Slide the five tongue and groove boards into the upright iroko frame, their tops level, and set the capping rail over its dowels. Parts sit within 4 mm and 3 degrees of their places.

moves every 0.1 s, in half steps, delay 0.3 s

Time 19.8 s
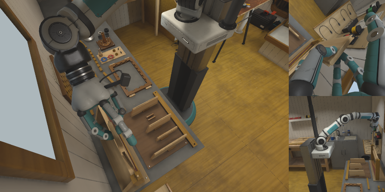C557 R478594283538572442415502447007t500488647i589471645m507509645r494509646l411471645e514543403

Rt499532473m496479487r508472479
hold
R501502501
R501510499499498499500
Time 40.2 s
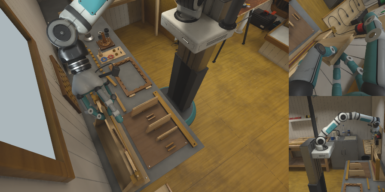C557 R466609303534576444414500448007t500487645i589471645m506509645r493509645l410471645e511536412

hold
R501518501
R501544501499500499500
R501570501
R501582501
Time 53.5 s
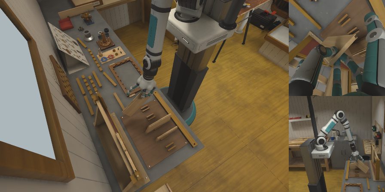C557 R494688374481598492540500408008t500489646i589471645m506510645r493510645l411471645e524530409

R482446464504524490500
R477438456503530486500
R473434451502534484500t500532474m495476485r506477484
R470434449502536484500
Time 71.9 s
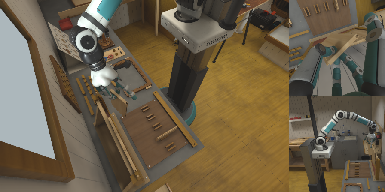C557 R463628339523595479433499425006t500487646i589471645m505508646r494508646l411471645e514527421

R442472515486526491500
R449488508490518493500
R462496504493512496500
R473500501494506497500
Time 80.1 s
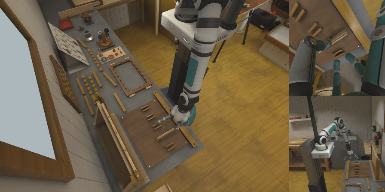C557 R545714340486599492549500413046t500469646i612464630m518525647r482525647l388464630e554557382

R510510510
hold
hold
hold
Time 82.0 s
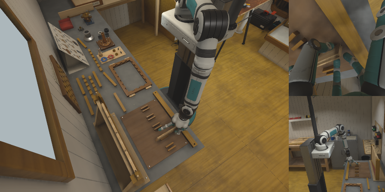C557 R546739340485598491552500415031t500477646i611464630m514519647r486519647l389464631e556579375

R501498504t500505500m496495500r504495500
Rt500505500m496495499r504495499
Rt500505500m496495499r504495499
Rt500505500m496495500r504495500
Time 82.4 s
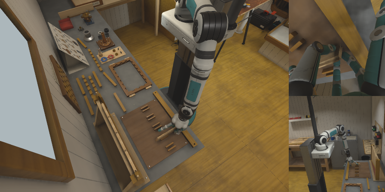C557 R546740340485598491552500415019t500483647i611464631m510514647r489514647l389464631e556581375

Rt500502499m499498499r501499499
Rt500504497i499500500m498497497r502497497l501500500
Ri498501502l502501502
Ri497501503m499497498r501497498l503501502
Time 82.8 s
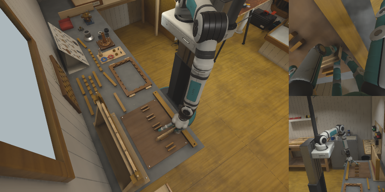C557 R546740340485598491552500415011t500486648i611464631m507511648r493511648l389464631e556580375

R500496503l501500501
R497482503499500501500
R494466500497500506500i499500501l503501502
R490448496494500511500l501501501
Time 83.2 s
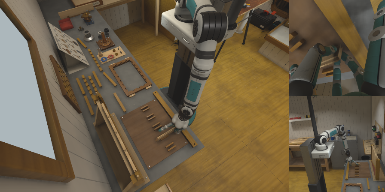C557 R546740340485598491552500415011t500486647i608465634m507511647r493511646l393465635e556581375

R486440491493500518500
R483438486494500525500l502501501
R481442480495500530500l502500501
R478446477491500531500
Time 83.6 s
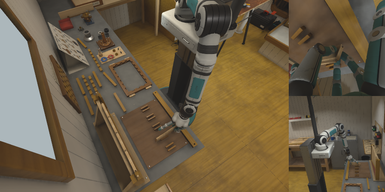C557 R544730338477597487552501415011t500486647i607465635m507511647r493511646l394466635e557572377

R475452480487498529500i499500500r500497499l503501502
R476464484488498525500
R480474488490498518500
R489486494494500511500
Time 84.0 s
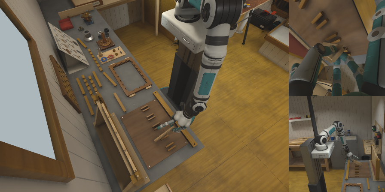C557 R538719333458589481552507415011t500486647i606465635m507511647r492511646l396466637e562567378

hold
hold
hold
hold
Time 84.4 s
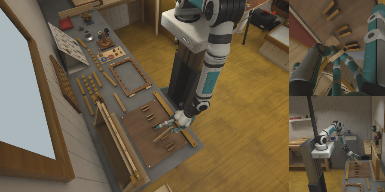C557 R535716331450584477551507415011t500486647i601467639m507511647r492511647l399467638e564566378

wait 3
R500496503t500511494i505499496m496492495r505491495
R500492503t500521486m491484488r511484488l501500501
R499482499500504497500t500530477i503500498m486477481r516477480l504501503
R496470493500508494500t500529477i501500499l506502504
R489450486502514493500i499500500r514478481
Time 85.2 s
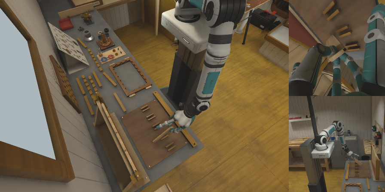C557 R535715331450584477551508415009t500487646i601467639m507510646r493510646l399467639e564567378

R483434480502520490500
R474420473500526486500i501500499l503501501
R461414471500532483500
R451414475499534482500i503499498l503501501
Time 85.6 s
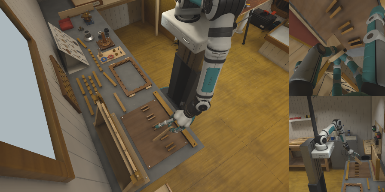C557 R533706328453586483543506410007t500488645i597468642m506509645r494509646l404469642e561559381

R444420479499534482500r513477481l504501502
R437424486500534483500
R432426493500534483500
R428430500502534482500
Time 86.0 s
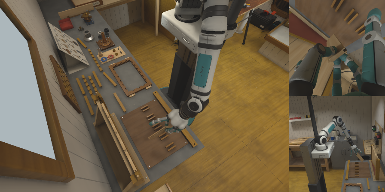C557 R525690323460591491524501403007t500488645i596469643m506509645r494509646l408470643e554550385

R422432506500534483500
R416432511500534483500
R415434518497534483500
R413436522497534483500
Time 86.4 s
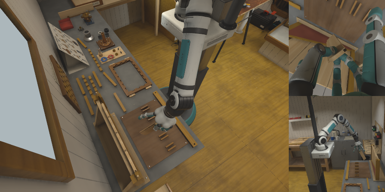C557 R510675321472596501499500400007t500488645i597469642m506509645r494509646l410471645e544543391

R412438530496532484500
R413438534495532483500
R414440541493534484500
R414440544492534486500
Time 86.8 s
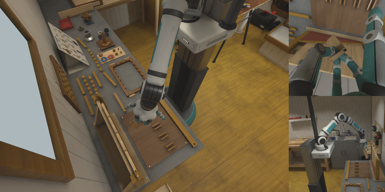C557 R489660325487599505471501404007t500488645i597468642m506509645r494509646l411471645e530537399

R419442548492532486500
R423440555492532486500
R427438560492532486500m488478483r512476481
R431436564490532487500
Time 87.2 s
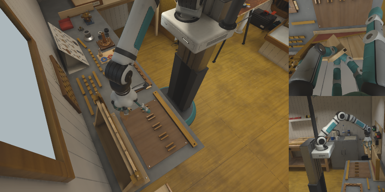C557 R471648334499600500448500414007t500488645i597468642m506509645r494509646l411471645e520533408

R434436567489532488500
R432438562488532487500
R428442555488532487500
R429458541489528491500
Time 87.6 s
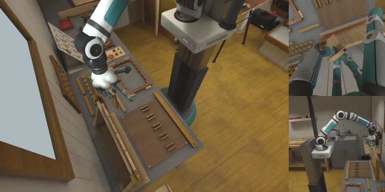C557 R456635347509599492429500429007t500488645i597468642m506509645r494509646l411471645e515528419

R435474524490524493500
R449488513492516494500
R463496508494508497500
R479498504497504500500
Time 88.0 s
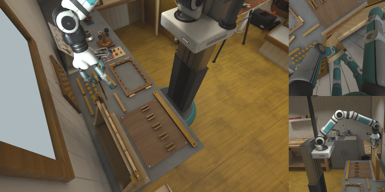C557 R443626354513598482417501444007t500488645i597468642m506509645r494509646l411471645e510527425

R487498501
hold
hold
Rm489477483r512476480
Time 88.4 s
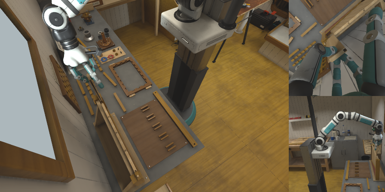C557 R436625355514597478414501449007t500488645i597468642m506509645r494509646l411471645e505531426

hold
hold
hold
R503496503
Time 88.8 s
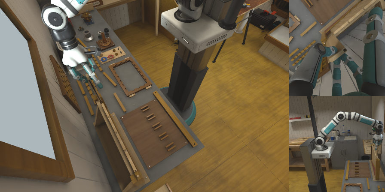C557 R435625355514597478414501449007t500488645i597468642m506509645r494509646l411471645e505531426

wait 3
R501502501
R504508499500498500500
R504514499
R503516503
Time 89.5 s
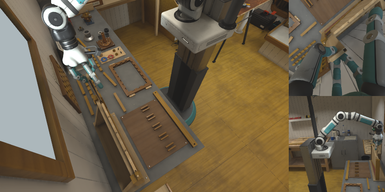C557 R435625355514597478414501449007t500488645i597468642m506509645r494509646l411471645e505531425

R501516504
R501516504
R501514504
R500510503
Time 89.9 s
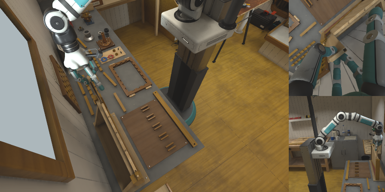C557 R436628354514597478414501448007t500488645i597468642m506509645r494509646l411471645e504532425

R500504503
R501500504
Rm490477483r511475480
hold
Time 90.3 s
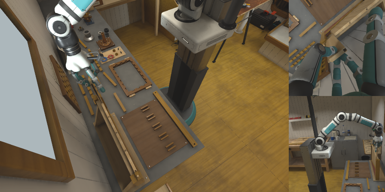C557 R436632354514597478414501448007t500488645i597468642m506509645r494509646l411471645e503533424

R501500504
R500520503
R500544503
R500566503499502499500
R501576504
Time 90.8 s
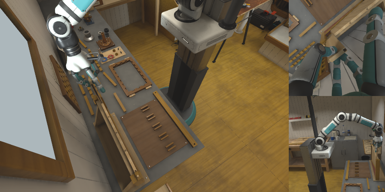C557 R436632354514597478414501448007t500488645i597468642m506509645r494509646l411471645e503533424

R501584504500500500500
R501584504
R503584503
R503580503
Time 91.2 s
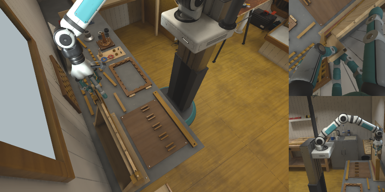C557 R436645354515596478414501449007t500488645i598468642m506509645r494509646l411471645e500538422

R500562503
R500544503
R501526504
R503516503
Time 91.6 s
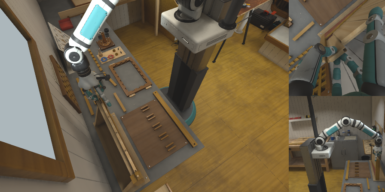C557 R436664354515597478414501449007t500488645i598468642m506509645r494509646l411471645e495547418

R503508503
R501506501
hold
R501502504m491477483r510475480
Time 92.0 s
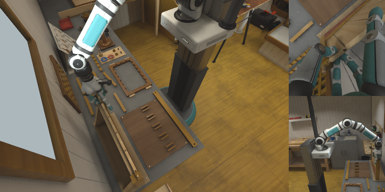C557 R436671354514596478414501449007t500488645i598468642m506509645r494509646l411471645e494551417

hold
hold
R501500504t500516490i501500499m495488493r506487492
Rt500501500i501500500m499500500r500500501
R501498504t500499500m500501500r500501500
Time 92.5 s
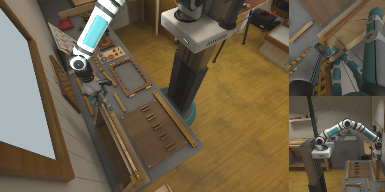C557 R436672354514597478414501449008t500487646i597469642m507509646r494509646l411471645e493551417

R501496504r499500500
R501490504t500500499m501500499r499500499
R503478506t500500499m501501499r499501499l498500499
R508458506t500496499i501499499m504504499r497504499l497499499
R521444507t500490499i508497494m507509500r493509499l488496493
R554446509t500487501i510496492m510513501r490512500l485495491
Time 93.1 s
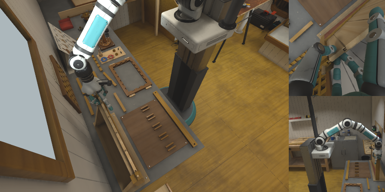C557 R436671354514597478414501449012t500485646i598469641m507511646r493511646l411471645e494551417

R585460513t500487501i510497492r491512500l487496491
R600486515501500501500t500489501i508497493m507510501r493510501l488496491
R604508513t500491500i506498495m505508500r495508501l492497493
R604526513m504505500l494498495
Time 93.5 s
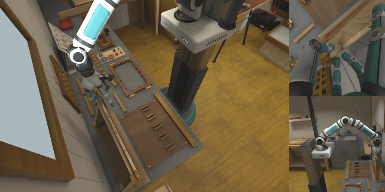C557 R444661355514596478414501449035t500474646i605466636m515520646r485520645l398467638e502538420

R602532513500500497500
R599538513497500497500l497499497
R597542512l498500498
R597546512497500497500l499500499
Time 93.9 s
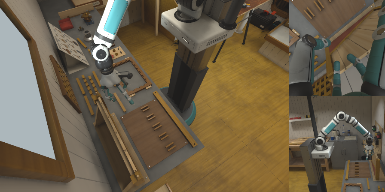C557 R463662357513597478414500449055t500464646i612463630m521529646r480529646l390464631e509531420

R596548510496500496500l498499498
R593552510
R592556512497500497500
R590558513l499500499
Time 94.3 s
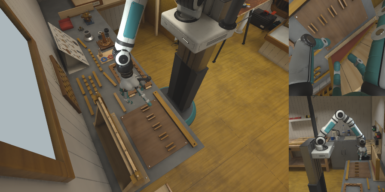C557 R487673359515596477414501449057t500463646i612463630m522529646r479530646l389464631e516529416

R589560511
R586562509501500501500
R583564509504500504500
R582568510507500504500
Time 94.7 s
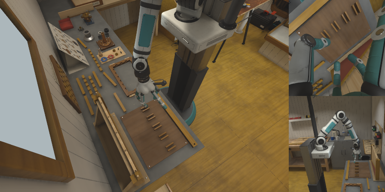C557 R507686361516596475414502449057t500463646i612463630m522529646r479530646l387463629e520533408

R579572510508500506500
R575576508510500507500
R571580510511500509500
R564582508511500509500
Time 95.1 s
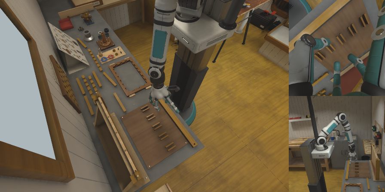C557 R522699362514597479414501449057t500463646i612463630m522529646r479530646l387463629e525539399

R555582508510500507500
R539574509507500504500
R524560507
R514542506501502501500
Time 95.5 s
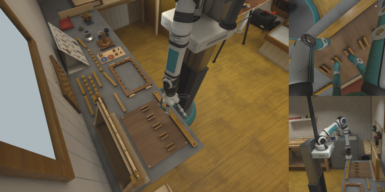C557 R537716364508599487414500449057t500463646i612463630m522529646r479530646l387463629e536553386

R508528506
R504514504
hold
hold
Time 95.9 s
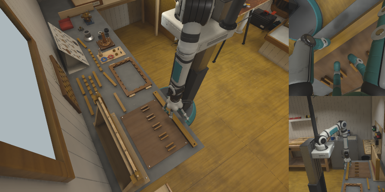C557 R544731365506599492414500449057t500463646i612463630m522529646r479530646l387463629e542567379

hold
hold
R500518500t500501500m499499500r500499500
R501540499t500504500m497497500r502496500
R501548499499498501500t500508500m495494500r504493500
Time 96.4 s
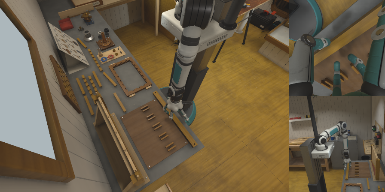C557 R544732365506599491414500449057t500463646i612463630m522529646r479530646l387463629e542568379

R501544499t500510500m494492500r506491500
R501532501t500511500m493491500r507491500
R501518504t500511500m493491500r507491500
R500506503t500507497m496494497r504494497l502501502
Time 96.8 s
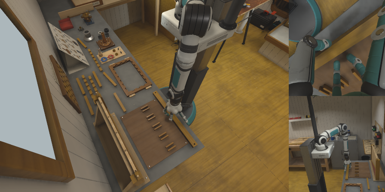C557 R544741364505599491414500449044t500470646i612463630m518524646r482524647l387463629e542577377

Rt500519488i497501503m492486490r508487491l505501504
Rt500529479i494502505m487479484r514479484l506502505
Rt500529479i493503506r513479485l506502505
Rt500530480i494502505m489478486r511478486l506502505
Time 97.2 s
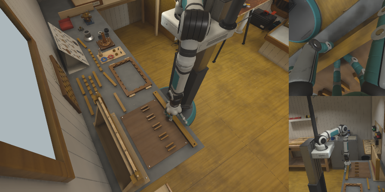C557 R544744364505599491414500449033t500474647i612463630m513520647r486520646l388464630e542579377

R500494503t500529481i494502505m491477486r509477486l506502505
R500484503t500528482i494502505l506502504
R499468501i494502504m492476486r508476486l506502504
R493446498499500499500i497501502l506502504
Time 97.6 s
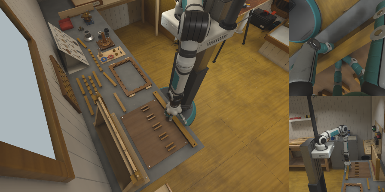C557 R544744364505599491414500449030t500477645i605466636m510520645r490520644l395466636e542580376

R487428496r507475486l507502504
R480414491496500499500t500529481i497501502m493476486l507502504
R475408488493500496500
R469408485492500494500m494476487r506476487l505502502
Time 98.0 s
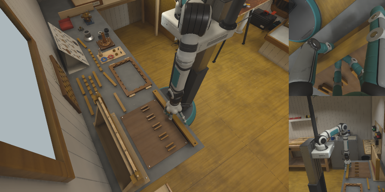C557 R542734363506599490414500449030t500476645i599468640m510520645r490520644l403469641e540570379

R466414482492500494500
R464420482492500494500
R462424481492500494500m495475487r505475487l501500501
R462426478493500496500
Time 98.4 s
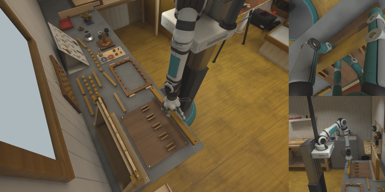C557 R537717360509599485414500449030t500476645i596469642m510520645r489519645l409470644e536557384

R459430478496500496500
R459434478m496475487r504475487
R458436477
R457436475503500503500
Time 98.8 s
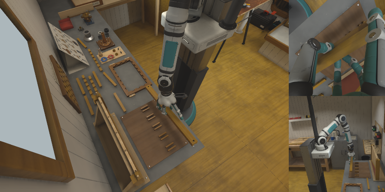C557 R528699354513597480414501449030t500476645i596469642m511519645r489519645l410471645e530541395

R451434472504500504500m497475487r503475487
R445430466507500504500
R438426462508500506500
R431426461511500509500m498475487r502475487
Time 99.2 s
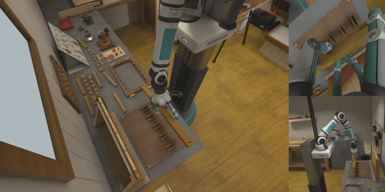C557 R518686347512597481414500449030t500476645i596469642m511519645r489519645l411471645e529534402

R427428459511500509500
R424432456508500506500t500530480m499475488r501475488
R424436453506500503500
R422444453
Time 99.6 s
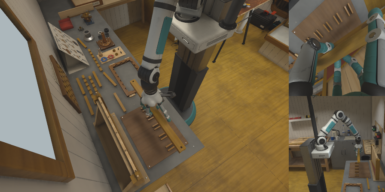C557 R503671339507599488414500449030t500476645i596469642m511519645r489519645l411471645e528531406

R417450452
R416456450m500475488r500475488
R413464450
R420478455m501475488r499475488
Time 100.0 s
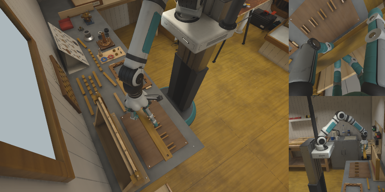C557 R486659328506599491414501449030t500476645i596469642m511519645r489519645l411471645e523535404

R431488461
R448496469
R459502478m502475488r498474488
R471504487
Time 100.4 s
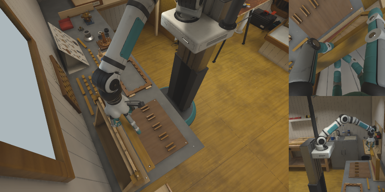C557 R470654318506599491414501449030t500476645i596469642m512519645r489519645l411471645e517543401

R480504491
R487502496m503475489r497475489
R493500498
R499498501499500501500
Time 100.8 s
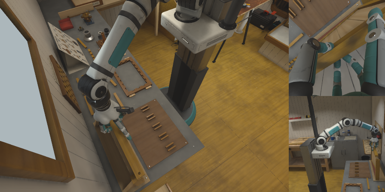C557 R462655313506599491414501449030t500475645i596469642m512519645r488519645l411471645e512553398

Rt500531479r496474489
R501494504
hold
Rm504475489r495474489
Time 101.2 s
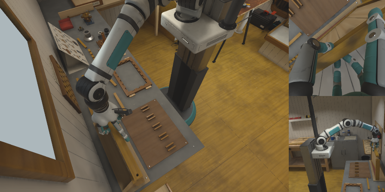C557 R460656312506599491414500449030t500475645i596469642m512519645r488519645l411471645e511556397

hold
R500502503
R500514503m505475489r494474489
R500520503503500500500
R501518504
